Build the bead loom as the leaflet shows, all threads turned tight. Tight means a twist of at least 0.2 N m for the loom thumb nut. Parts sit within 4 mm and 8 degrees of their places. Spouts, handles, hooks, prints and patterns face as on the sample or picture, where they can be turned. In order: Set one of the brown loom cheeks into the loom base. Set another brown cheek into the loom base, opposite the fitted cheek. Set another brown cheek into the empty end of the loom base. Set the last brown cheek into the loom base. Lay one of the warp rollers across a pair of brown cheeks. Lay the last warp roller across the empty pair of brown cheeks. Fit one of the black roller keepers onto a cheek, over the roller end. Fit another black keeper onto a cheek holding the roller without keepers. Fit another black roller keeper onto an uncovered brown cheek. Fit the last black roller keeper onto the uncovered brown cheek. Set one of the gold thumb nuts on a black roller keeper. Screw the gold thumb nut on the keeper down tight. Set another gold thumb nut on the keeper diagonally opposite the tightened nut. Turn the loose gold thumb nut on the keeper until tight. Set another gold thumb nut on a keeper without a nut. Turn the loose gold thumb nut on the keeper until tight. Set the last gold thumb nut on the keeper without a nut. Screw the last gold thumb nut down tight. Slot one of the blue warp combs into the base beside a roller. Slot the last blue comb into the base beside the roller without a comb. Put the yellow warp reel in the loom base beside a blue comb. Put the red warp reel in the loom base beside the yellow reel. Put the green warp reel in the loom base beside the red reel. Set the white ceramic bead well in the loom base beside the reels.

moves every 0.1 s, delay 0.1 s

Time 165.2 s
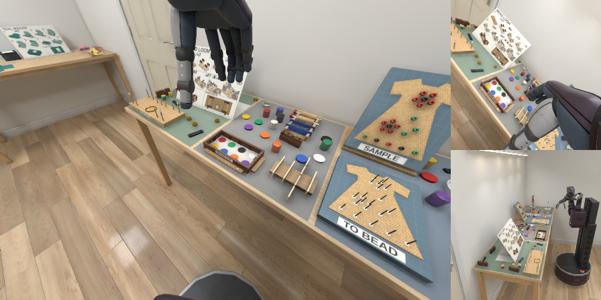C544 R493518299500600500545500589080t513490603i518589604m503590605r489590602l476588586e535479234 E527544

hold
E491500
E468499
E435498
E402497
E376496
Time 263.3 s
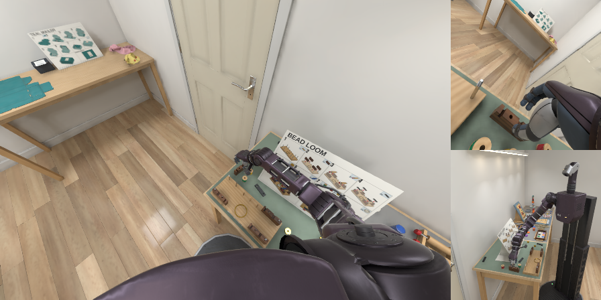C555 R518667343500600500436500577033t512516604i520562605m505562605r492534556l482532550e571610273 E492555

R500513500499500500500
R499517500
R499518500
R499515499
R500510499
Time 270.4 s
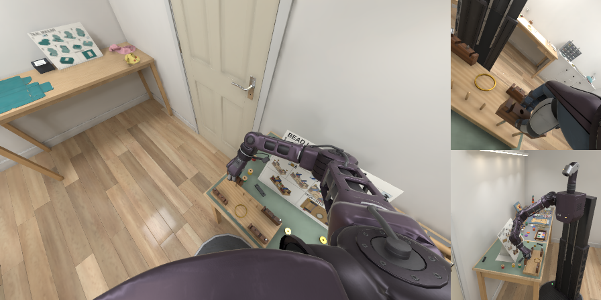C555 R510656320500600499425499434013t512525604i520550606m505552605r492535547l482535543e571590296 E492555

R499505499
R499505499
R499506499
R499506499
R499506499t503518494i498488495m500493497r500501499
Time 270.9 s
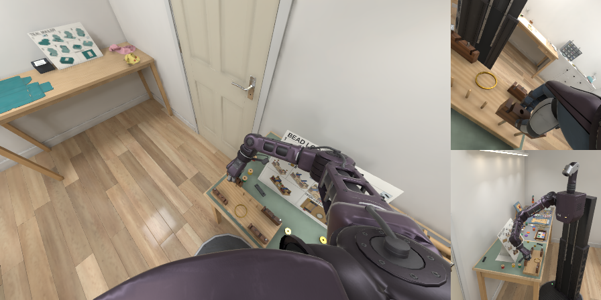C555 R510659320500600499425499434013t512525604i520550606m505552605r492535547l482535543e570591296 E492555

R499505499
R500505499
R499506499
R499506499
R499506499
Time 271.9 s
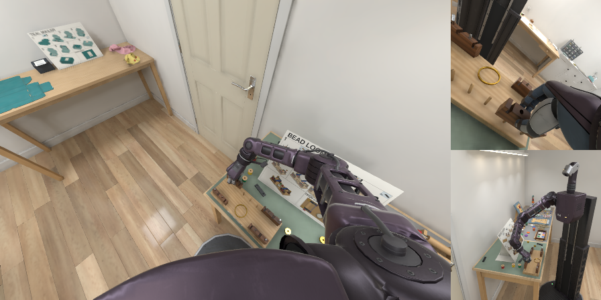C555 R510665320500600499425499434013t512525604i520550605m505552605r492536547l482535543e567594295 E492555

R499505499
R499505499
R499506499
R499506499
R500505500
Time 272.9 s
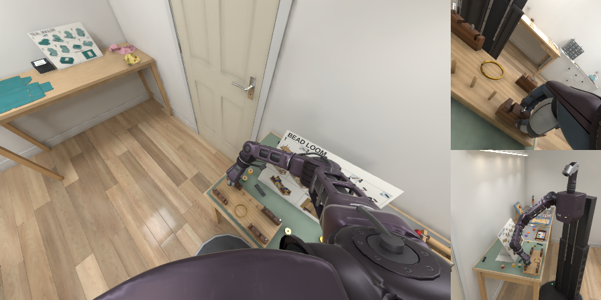C555 R510671320500600499425499434013t512525604i520550605m505552605r492536547l482535543e564597295 E492555

R499502499
hold
hold
R500500499t503514496i498491497m500495498
R500499499t501505499i499497499m500498499
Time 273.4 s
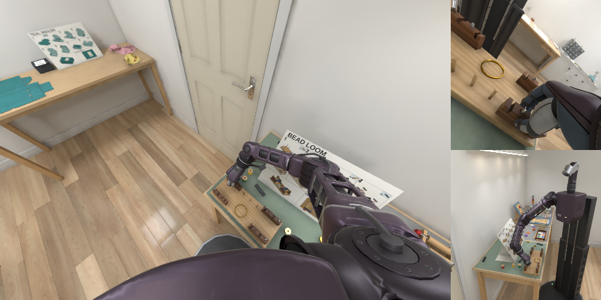C555 R510671320500600499425499433013t513525604i520550605m505551605r492536547l482535543e564597295 E492555

Rt500499500i500501500m500501500
R500498499t500497500i500503500m500503500
R500496499t500495500i500505500m500505500
R499492500t500488499i501515499m500512500r500500503l500500502
R498485500t500491500i500512500r500499503l500499503
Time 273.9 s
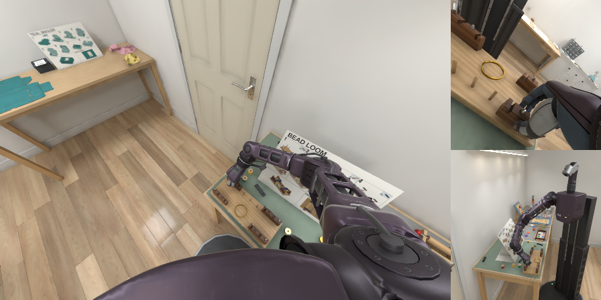C555 R510670320500600499425499434026t512519605i520557605m505558605r492536547l482535543e565596295 E492555

R498479499t500495500r500498506l500498505
R499475499i499501500r500500504e512487504
R499475499r500500502l500500502
R499480499r500500502l501500501
R499486499l501500501
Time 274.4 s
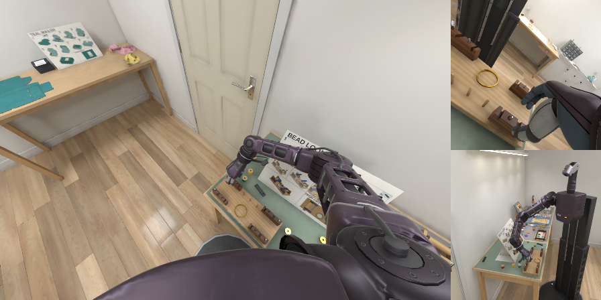C555 R510659320500600499425499434038t512514604i520564605m505565605r492534553l482533548e570591296 E492555

R499493500
R499497500r500500502l500500502
Rl500500501
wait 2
B499499499
B494494498
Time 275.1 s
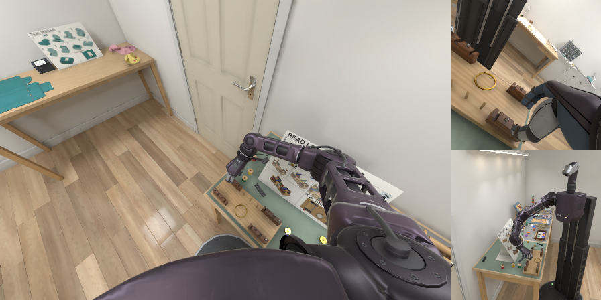C555 R510657320500600499425499434038t512514604i520564605m505565605r492534555l482533550e571590296 E492555

B488487496
B481480494
B475473492
B470467491
B465462489
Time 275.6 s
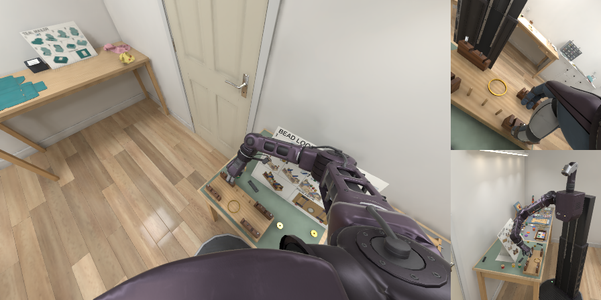C555 R510657319500600499425499434038t512514604i520564605m505565605r492534555l482533550e574590294 E492555

B461459488
B458456487
B455453486
B454451485
B453450485
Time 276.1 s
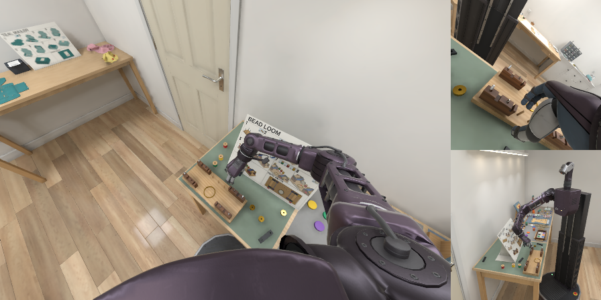C555 R510657320500600499425499434038t512514604i520564605m505565605r492534555l482533550e575590293 E492555

B453451485
B454451486
B457454487
B460458487
B463461488
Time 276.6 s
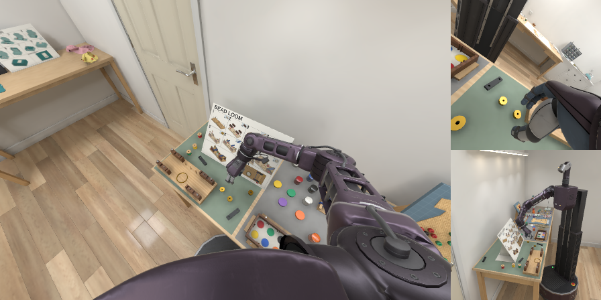C555 R509657320500600499425499434038t512514604i520564605m505565605r492534555l482533550e573590295 E492555

B468466490
B472471491
B478477493
B484483495
B491490497
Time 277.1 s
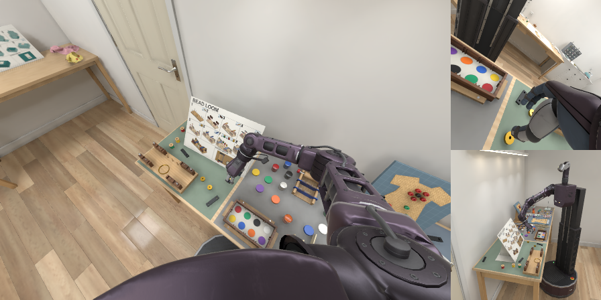C555 R509657320500600499425499434038t512514604i520564605m505565605r492534555l482533550e570590297 E492555

hold
hold
R502501502500503500500 B500500500
R509501502500508500500
R520501503500515500500
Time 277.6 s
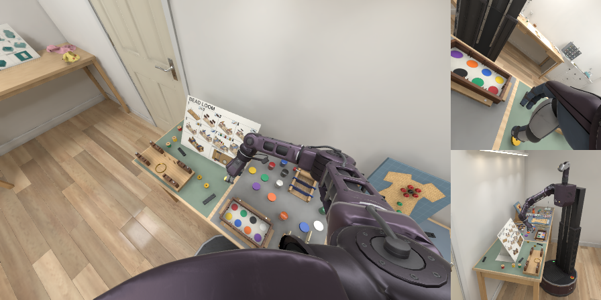C555 R511657320500600499423499436038t512514604i520564605m505565605r492534555l482533550e573590295 E492555

R526502504500520500500
R530503507500525500500
R533503508500528500500
R535503509500530499500
R536503509500530499500
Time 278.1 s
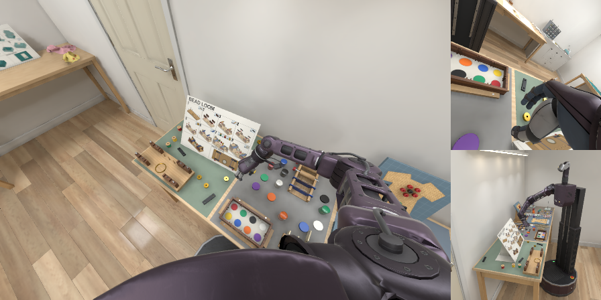C555 R525658324500600499404499470038t512514604i520564605m505565605r492534555l482533550e586588286 E492555

R536503508500530500500
R536503508501530500500
R535503508501529499500e520488482
R535503508500529499500e518487485
R535503509500530500500
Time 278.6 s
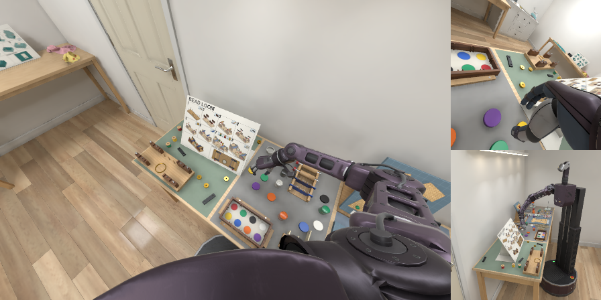C555 R543660328500600499402500522038t512514604i520564605m505565605r492534555l482533550e596583277 E492555

R536504509500530500500
R536503509500529500500
R535503508500529499500
R535503509501530499500
R535503509500530499500
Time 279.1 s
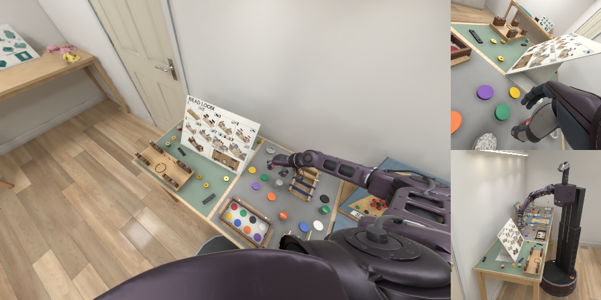C555 R562662333500600499426500568038t512514604i520564605m505565605r492534555l482533550e602578271 E492555

R535503508500530500500
R535503509500530500500
R535504508500530500500
R535503509500530500500
R535503509500530499500
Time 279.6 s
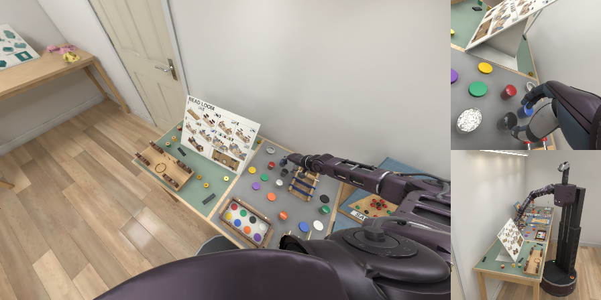C555 R580664337499600499469501595038t512514604i520564605m505565605r492534555l482533550e604578267 E492555

R536503509501531499500
R536503509501531499500
R536503509500531500500
R536503509500530500500
R534504509500529499500
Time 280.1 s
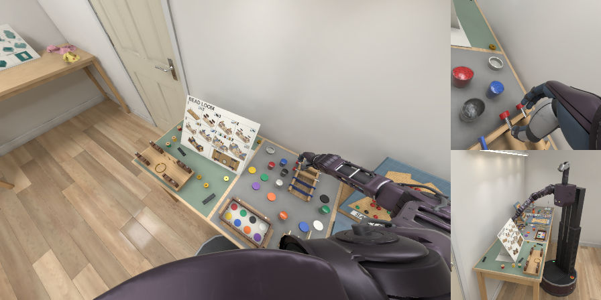C555 R598665342499600500521501598038t512514604i520564605m505565605r492534555l482533550e601584264 E492555

R530505508500526499500
R524506507500522499500
R516506505500515500500
R508506502500508500500
R503503501
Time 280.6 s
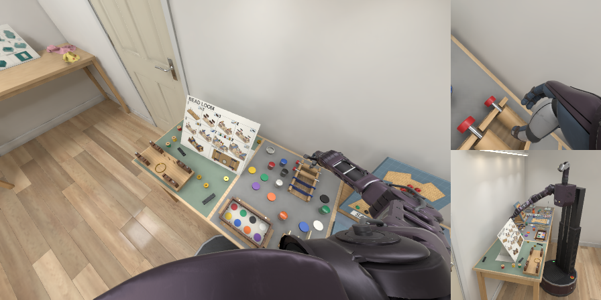C555 R611668346499600500555501584038t512514604i520564605m505565605r492534555l482533550e596590268 E492555

R500501500500501499500
hold
hold
hold
hold
R498502499
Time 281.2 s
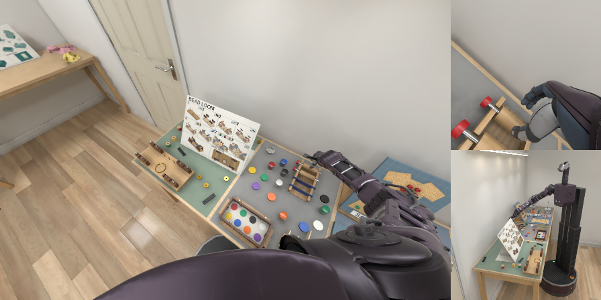C555 R612669346500600500556500583038t512514604i520564605m505565605r492534555l482533550e596591268 E492555

R498506498501500500500
R498512497
R498517497
R498518498
R499515499
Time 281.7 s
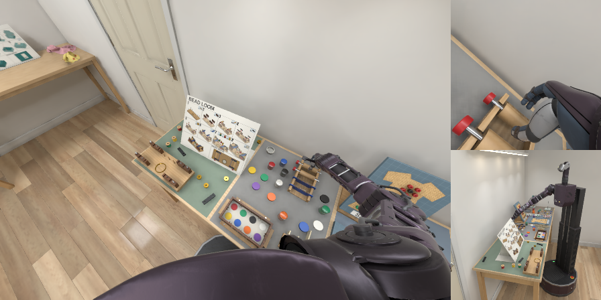C555 R611675345500600500556500583038t512514604i520564605m505565605r492534555l482533550e592594269 E492555

R499510500
R499505500
hold
hold
hold
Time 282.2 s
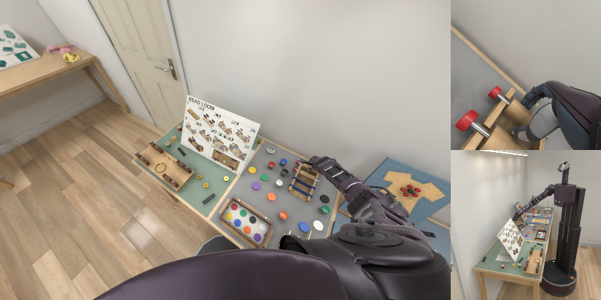C555 R611679345500600500556500583038t512514604i520564605m505565605r492534555l482533550e590596270 E492555

hold
Rt500505500i500495500m500496500
hold
Rt500505500i500495500m500496500
Rt500504500i500496500m500496500
Rt500504500i500496500m500496500
Rt500504500i500498500m500496500
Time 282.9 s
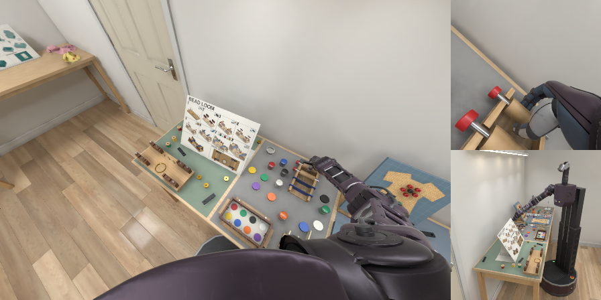C555 R611679345500600500556500583027t513519605i520558605m505559605r492534555l482533550e590596270 E492555

Rt500500499i500501500m500496500
Rt500505499i500497500m500499500
Rt501512497i499493498m500496498r500500498l500500498
Rt502518495i499491497m499493497
Rt502518495i499491497m499492497r500500497l501500498
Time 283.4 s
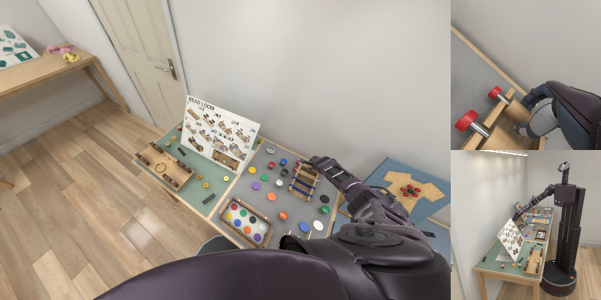C555 R611679345500600500556500583023t513522604i520557605m505557605r492534554l482533549e590596270 E492555

Ri499491498l501501498
Rr500500498
Rr500500498l500500498
Rr500500498l500500498
hold
Rt501517495r500500498l500500498
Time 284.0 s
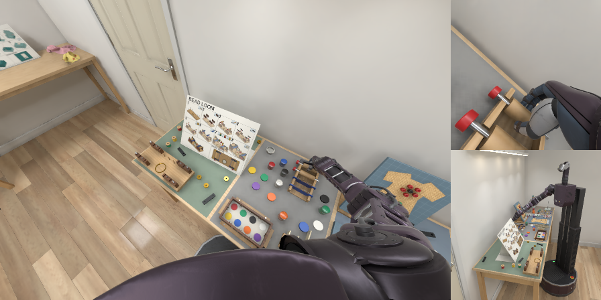C555 R611679345500600500556500583022t512522604i520557605m505557605r492534550l482533544e590596270 E492555

hold
hold
Rr500501498l500501499
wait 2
R499494499
R499489499r499501499l500501499
R499480499e513486495
R498473499e517481494
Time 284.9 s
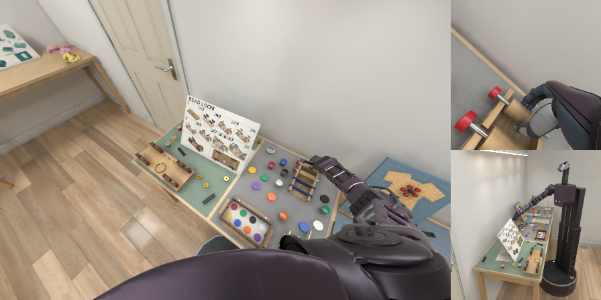C555 R611676345500600500556500583022t512522604i520557605m505557605r492535547l482535543e593594269 E492555

R499466499
R498464499
R497464497
R494467493
R486475485500499500500
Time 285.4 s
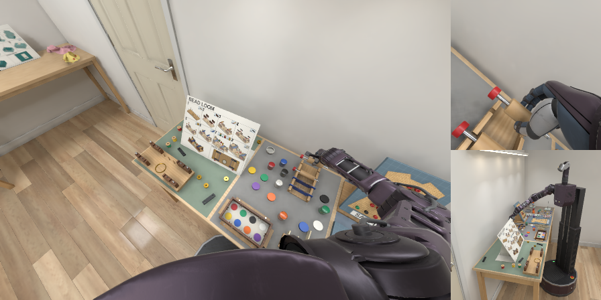C555 R611660344500600501556499583022t512522604i520557605m505557605r491536547l482535542e602583264 E492555

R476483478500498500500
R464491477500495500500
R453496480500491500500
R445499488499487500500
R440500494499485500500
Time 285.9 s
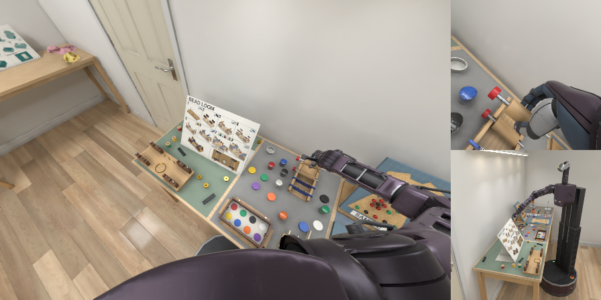C555 R595654335500600501549499587022t512522604i520557605m505557605r491536547l482535542e606578259 E492555

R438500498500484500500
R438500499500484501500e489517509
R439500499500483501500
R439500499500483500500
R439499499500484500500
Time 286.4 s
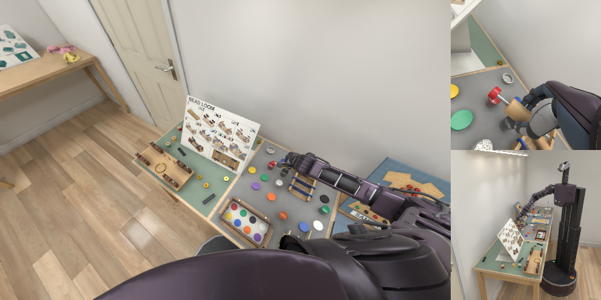C555 R564654334500600501523499597022t512522604i520557605m505557605r491536547l482535542e600588263 E492555

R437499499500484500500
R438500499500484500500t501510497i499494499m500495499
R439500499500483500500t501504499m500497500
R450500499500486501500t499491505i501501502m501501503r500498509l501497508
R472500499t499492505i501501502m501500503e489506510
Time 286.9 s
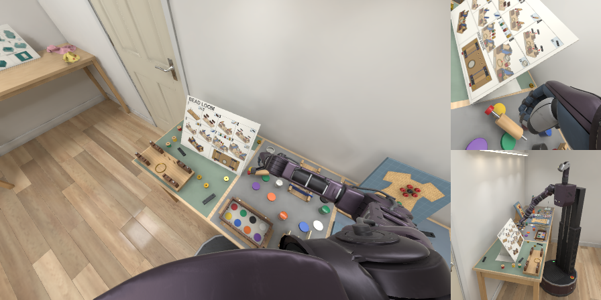C555 R534654333500600501494499600000t514539600i519548604m505549603r491536547l482535542e588599270 E492555

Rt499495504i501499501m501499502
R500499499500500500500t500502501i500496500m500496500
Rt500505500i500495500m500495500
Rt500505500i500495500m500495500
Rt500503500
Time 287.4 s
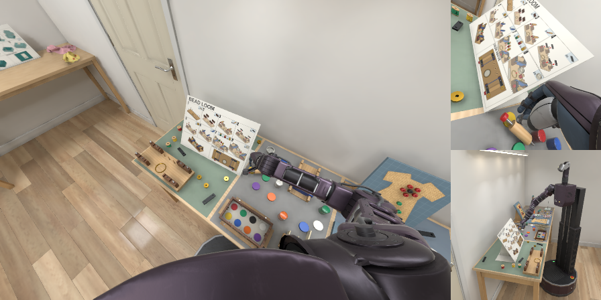C555 R530653333500600501491499600000t513535605i520545605m506546605r491534556l482532550e587599271 E492555

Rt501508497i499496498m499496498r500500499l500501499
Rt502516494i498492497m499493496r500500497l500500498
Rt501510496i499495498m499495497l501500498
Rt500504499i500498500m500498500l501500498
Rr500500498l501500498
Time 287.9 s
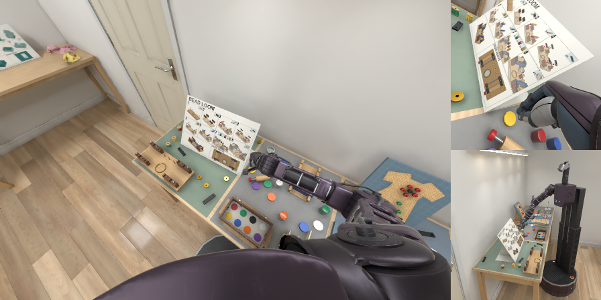C555 R530653333500600501491499600000t513538604i520543605m505543605r491534553l482532548e587599271 E492555

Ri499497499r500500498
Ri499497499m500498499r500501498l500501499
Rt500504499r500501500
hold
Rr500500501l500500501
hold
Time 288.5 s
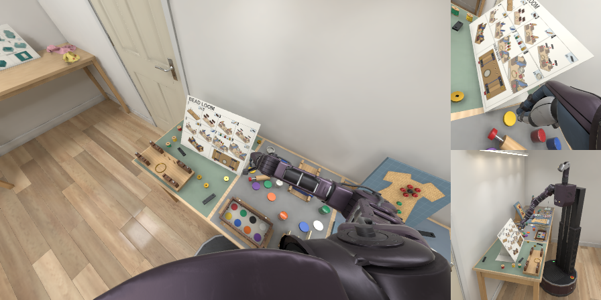C555 R530654333500600501491499600000t512537605i520543606m505543605r492534553l482533548e587599271 E492555

Rr500500501
hold
Rl500500501
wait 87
R503504499t501503499i499498499
R508510498500499500500t500497500i500504500m500504500r500500501
R517519497t500486500i501513501m500514500r500500502l500500501
R524526496500498500500t500479500i500519500m500519500r500499502
R528530496500498499500t500481500i500518500m500517500r500500502l500500501
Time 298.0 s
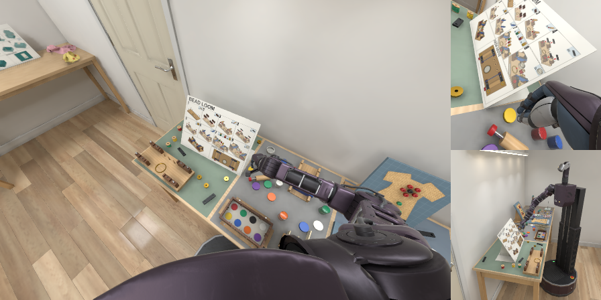C555 R535659333500600500490500599008t512530605i521550606m505551605r492534554l482533549e590598268 E492555

R527530496500498499500r500500501
R521524497
R513516498500499500500
R505507498
R501502499
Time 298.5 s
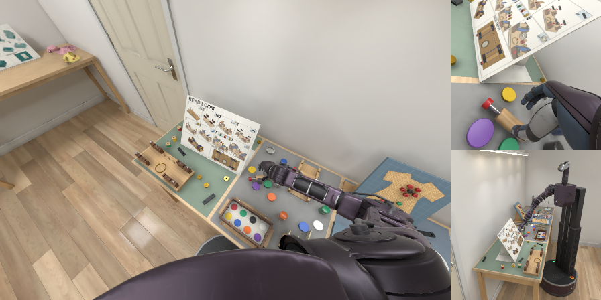C555 R546671331500600500487500599037t512514605i520565606m505565605r492534555l482533549e592598264 E492555

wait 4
R499500501
hold
hold
hold
R499503499
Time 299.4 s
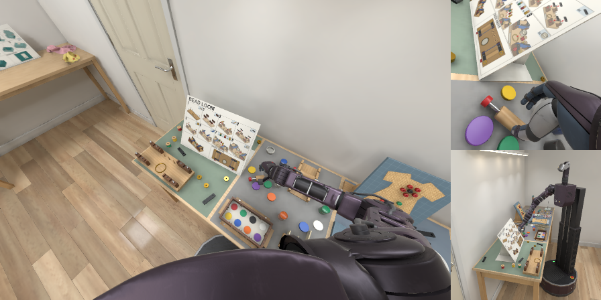C555 R546671331500600500487500599038t512514605i520565606m505565605r492534555l482533549e592598264 E492555

R499507499
R499513499
R499518499
R499519499
R499516499
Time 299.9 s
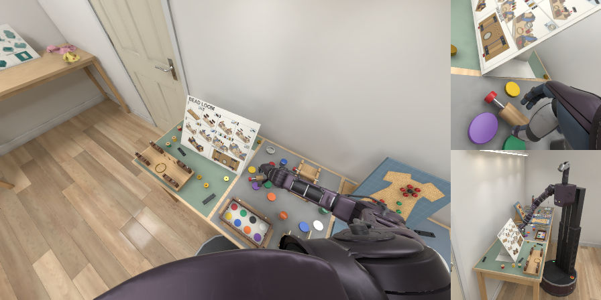C555 R546678331500600500487500599038t512514605i520565606m505565605r492534555l482533549e589602264 E492555

R499511500
R499506500
hold
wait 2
Rt500507500i500493500m500495500l501499501
hold
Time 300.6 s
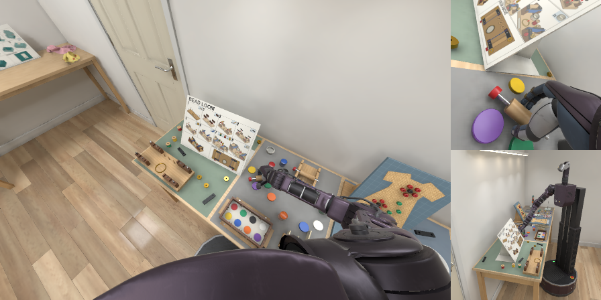C555 R546681331500600500487500599037t512514605i520565606m505565605r492534555l482533549e587603264 E492555

Rt500507500i500493500m500495500
Rt500506500i500493500m500495500
Rt500501500i500498500m500495500
Rt500502499i499497499m500499500
Rt501509497i499494498m500498498l500500499
